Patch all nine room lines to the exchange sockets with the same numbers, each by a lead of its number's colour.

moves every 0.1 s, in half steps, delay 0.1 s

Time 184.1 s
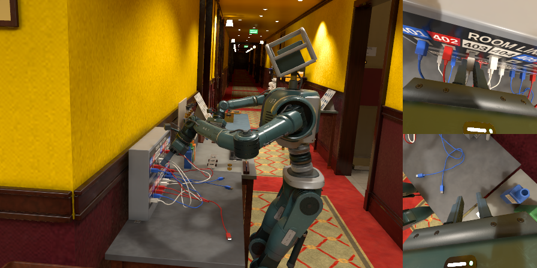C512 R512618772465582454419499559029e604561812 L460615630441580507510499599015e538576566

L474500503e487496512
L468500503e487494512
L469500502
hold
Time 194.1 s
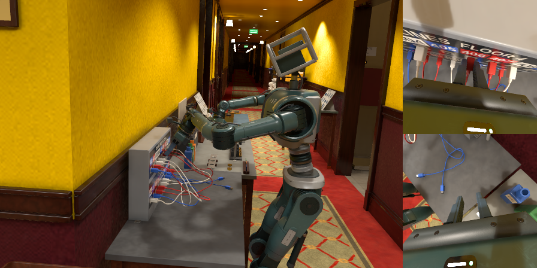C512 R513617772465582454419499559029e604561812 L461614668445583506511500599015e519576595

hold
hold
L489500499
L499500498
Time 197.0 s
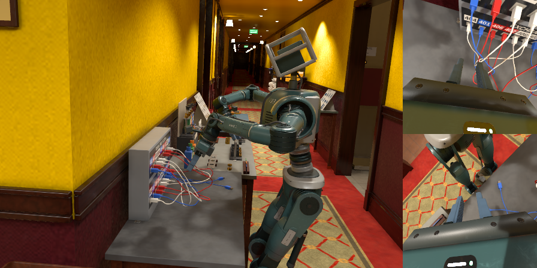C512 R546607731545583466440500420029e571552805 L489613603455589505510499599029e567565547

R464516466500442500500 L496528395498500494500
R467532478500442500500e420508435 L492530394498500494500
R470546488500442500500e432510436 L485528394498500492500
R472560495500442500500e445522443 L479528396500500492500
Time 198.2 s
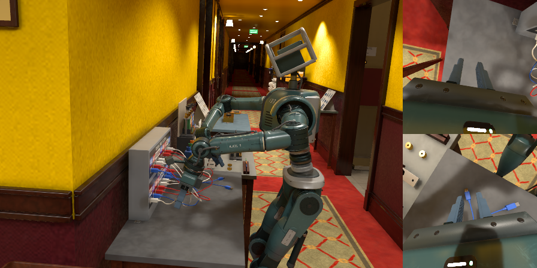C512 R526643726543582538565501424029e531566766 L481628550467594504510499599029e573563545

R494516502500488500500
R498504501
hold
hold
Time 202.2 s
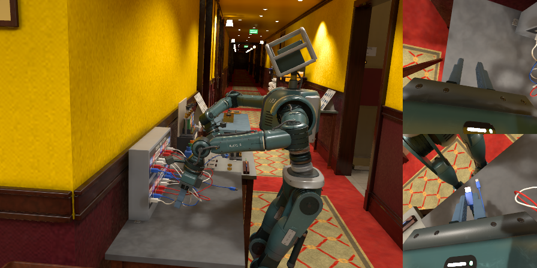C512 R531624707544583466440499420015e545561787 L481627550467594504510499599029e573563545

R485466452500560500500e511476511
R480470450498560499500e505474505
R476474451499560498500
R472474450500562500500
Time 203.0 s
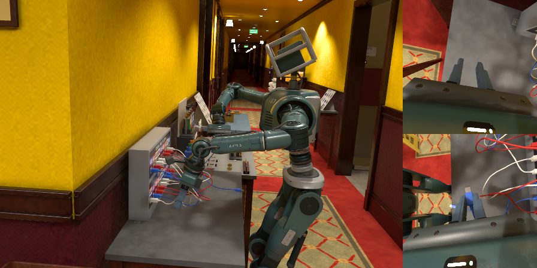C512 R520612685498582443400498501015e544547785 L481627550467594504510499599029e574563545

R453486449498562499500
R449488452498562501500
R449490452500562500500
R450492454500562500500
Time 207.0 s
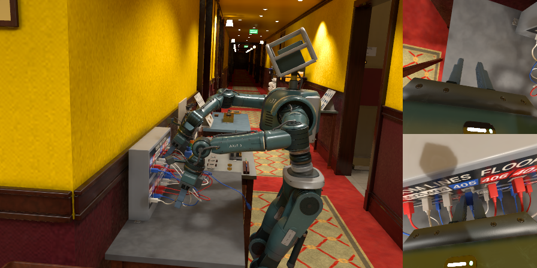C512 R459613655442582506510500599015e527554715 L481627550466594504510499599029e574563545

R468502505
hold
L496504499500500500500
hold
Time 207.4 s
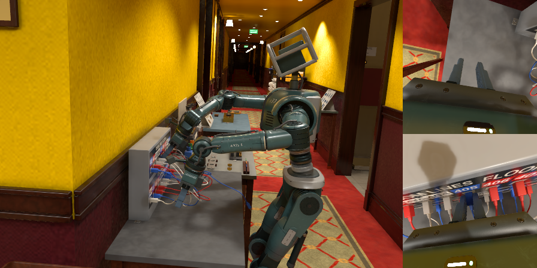C512 R458613655443582506511500599015e527554714 L481627550466594504510500599029e574563545

R476500504
R488500503
R501498502e498488509
R502498501e499488504
hold
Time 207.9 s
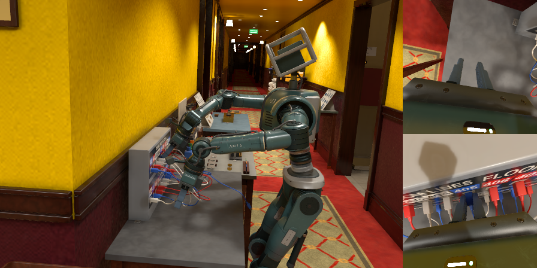C512 R458613655442581506510500599015e527553715 L481628550466594504510499599029e574563545

R502498501
hold
R502498501502500499514
hold
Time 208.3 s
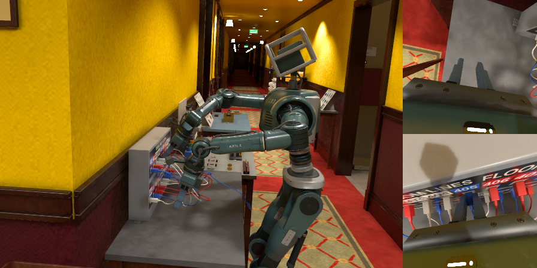C512 R458613655442581505510501599015e527553715 L481627550466594504510499599029e574563545

R502498499500500500500
R502500499
R504496499
R516470498
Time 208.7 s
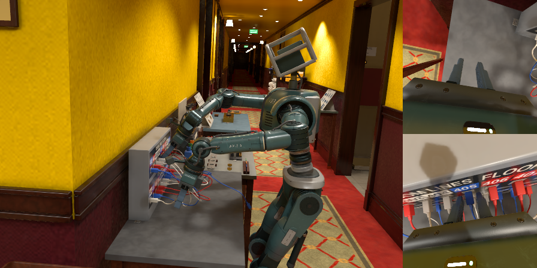C512 R459612655442581506510500599029e527552715 L481627550466594504510499599029e574563545

R537446498
R563444501498498494500
R583462508499498488500e502452539
R594504518499496482500e499472542
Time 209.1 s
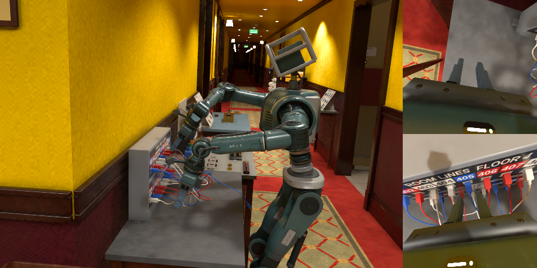C512 R469603655444583504509501600029e527545720 L481627550466594504510499599029e574563545

R598544525499494475500e493500543
R597568527499494473500
R593576528499492473500
R593576528501492473500
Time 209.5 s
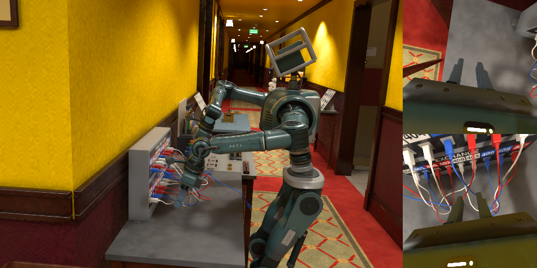C512 R490613660459591501505501600029e526543729 L481627550466594504510499599029e574563545

R593576528501494473500e494534531
R593574528501494473500e495536528
R591574529501494473500e496542524
R591574529501494473500e498544521
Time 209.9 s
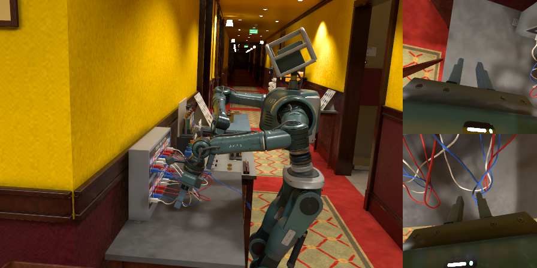C512 R513632667480598500499500600029e525554738 L481627550466594504510499599029e574563545

R591572529501492473500e499544519
R593572528501492475500
R589568527501494475500
R575558525502494479500
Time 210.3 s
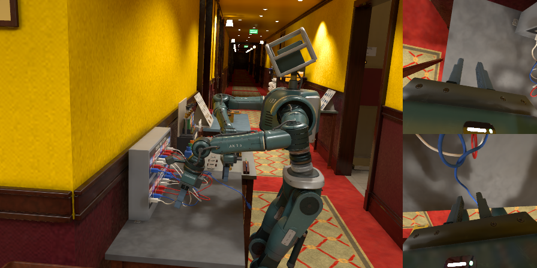C512 R531646672498600500494500600029e525561741 L481627550466594504510499599029e574563545

R557544519502496485500
R532524510500498492500
R509506502
hold
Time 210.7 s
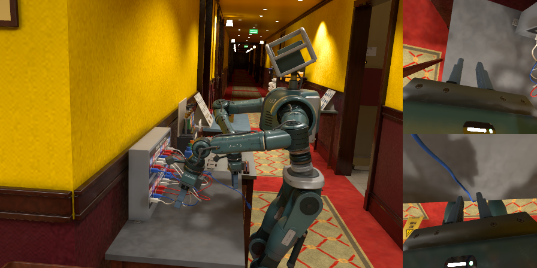C512 R541654676507600500491500600029e525570743 L481627550466594504510499599029e574563545

R500500500
R500502500
R500512500501500498500
R498522501
R498530501500500500500
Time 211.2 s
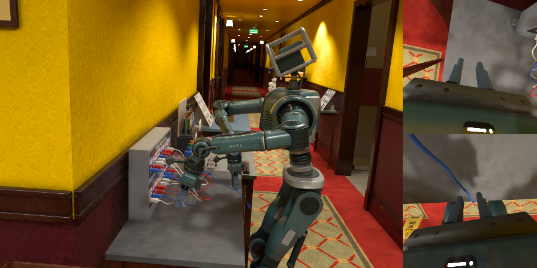C512 R541656676508600501491500600029e526571743 L481627550466594504510499599029e574563545

R500536500e502516491
R500532500
R500524500
hold
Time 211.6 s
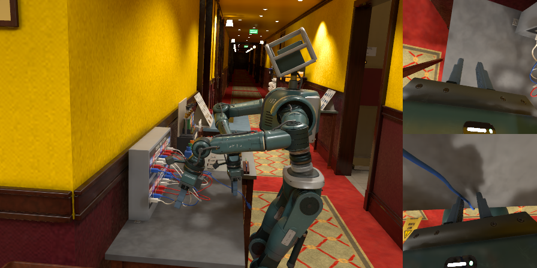C512 R541663676508600501491500600029e526574741 L481627550466594504510499599029e574563545

hold
R498500501500500500471
hold
hold
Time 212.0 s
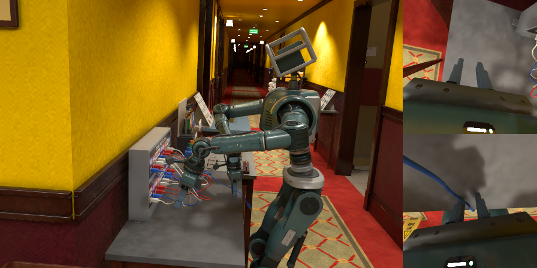C512 R541664676508600501491500600019e526575741 L481627550466594504510499599029e574563545

hold
hold
hold
hold
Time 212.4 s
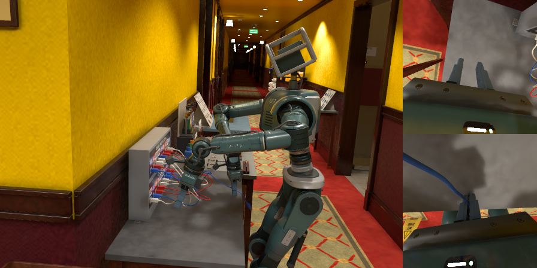C512 R541664676508600501491500600002e526575741 L481627550466594504510499599029e574563545

hold
R492486508499496502500
R482470517500494506500
R474462526500490508500
R468462534498488509500
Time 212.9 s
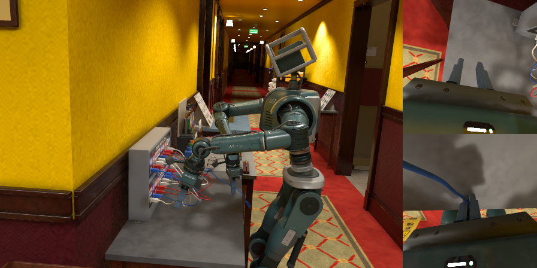C512 R538659679505600501488500599002e526570745 L481627550466594504510499599029e574563545

R464466541498486509500
R463474546498486509500
R461482546498486509500e510470543
R459488547499484511500e511470547
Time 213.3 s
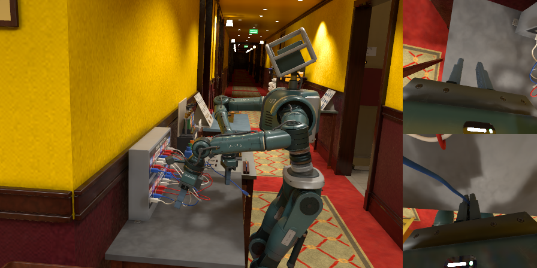C512 R530652688498600499478500597002e527563756 L481627550466594504510499599029e574562545

R459494549497482511500e513478548
R459500549497478511500e517484547
R458504549497476511500
R457510547495474512500
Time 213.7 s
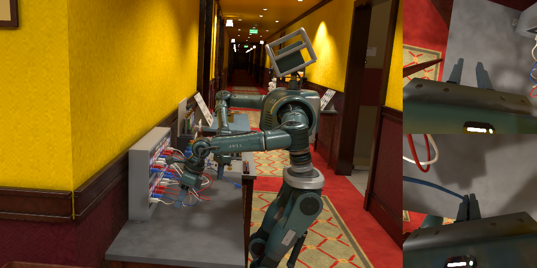C512 R521651699490599496463500593002e531559766 L481627550466594504510499599029e574563545

R458512545493470512500
R460516544493468512500e527510553
R463518546494466510500e534522555
R465522547494464508500e535524551
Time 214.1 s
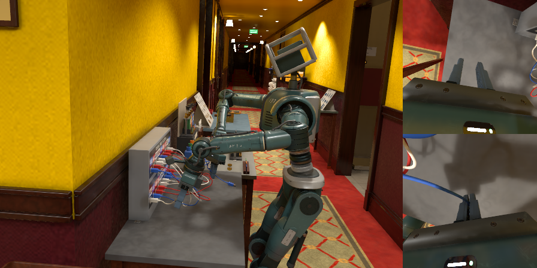C512 R512654709483598489442499581002e538561778 L481627550466594504510499599029e574563545

R469524546493460506500e536526546
R475526546495458505500
R484526540497462503500e521514523
R492522531501470502500e517516518
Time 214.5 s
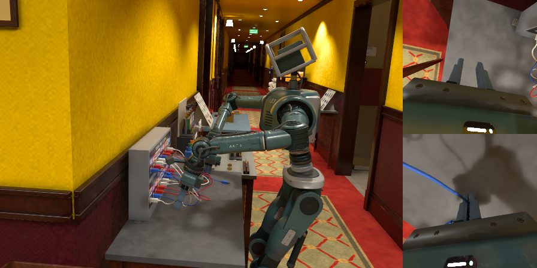C512 R507659718483597480423499563002e543564785 L481627550466594504510499599029e574563545

R497512518501482502500e511512511
R500504506500494500500e506504507
hold
hold
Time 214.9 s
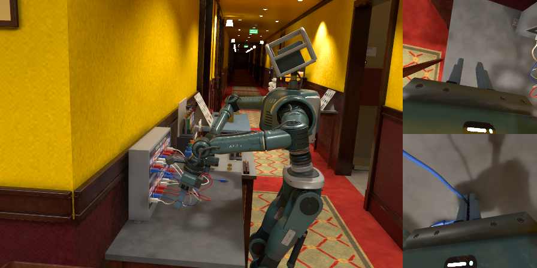C512 R505662723485596478414499551002e546567787 L481627550466594504510499599029e574563545

hold
hold
hold
hold
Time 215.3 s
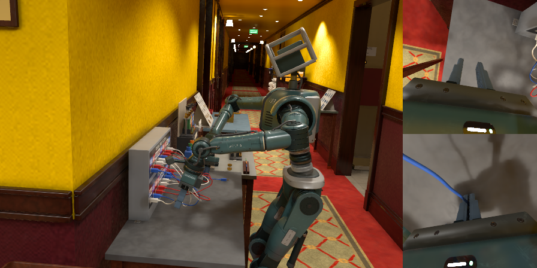C512 R506662723485596478414499552002e546567787 L481627550466594504510499599029e574563545

hold
hold
hold
hold
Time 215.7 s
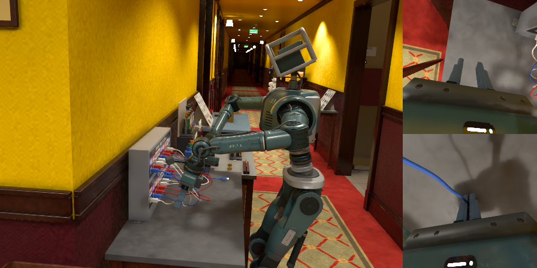C512 R506662723485596478414499552002e546567787 L481627550466594504510499599029e574563545

hold
hold
hold
R500500500500500500527
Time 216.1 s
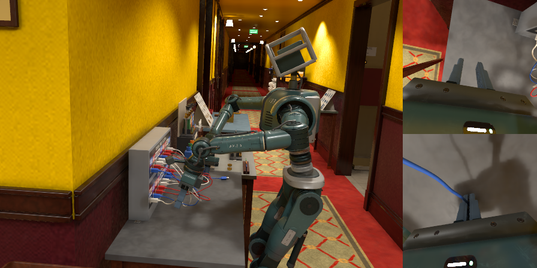C512 R506662723485596478414499552002e546567787 L481627550466594504510499599029e574563545

R500496500
R501480502
R502460501
R503444503
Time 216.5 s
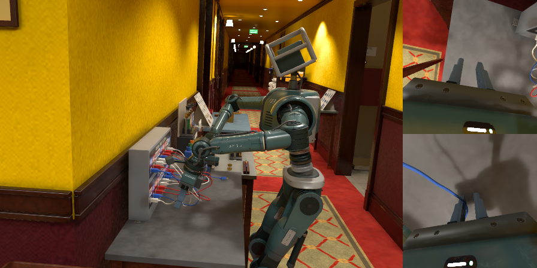C512 R506660723485596478414499552023e546566788 L481627550466594504510499599029e574563545

R503438503
R501444504
R501458502
R501478502
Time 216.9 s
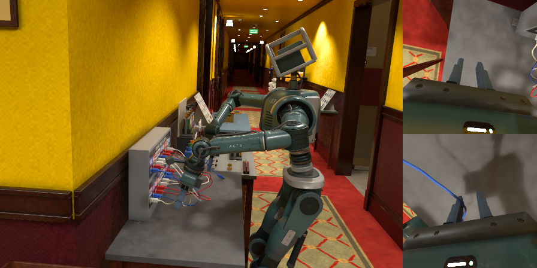C512 R506646724485596478414499552029e550559792 L481627550466594504510499599029e574563545

hold
R500500500
hold
hold
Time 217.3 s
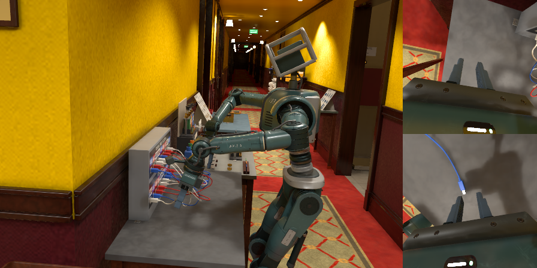C512 R506644724485596478414499552029e550558792 L481627550466594504510499599029e574563545

hold
hold
R497490518500516500500e511490509 L505496534501508502504
R491480536498534501500e524484520 L510494572499518504500
